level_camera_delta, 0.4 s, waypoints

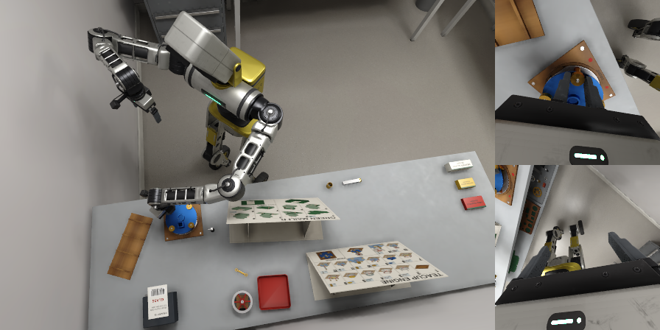R -382 999 613, 0 100 0, -80 0 60, 110. L -322 1262 280, 0 100 1, 62 -1 78, 26. Base. Camera 1329, 1 93 36, 100 -2 0

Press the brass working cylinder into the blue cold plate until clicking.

R500500500500500500500 L500493500500500500513
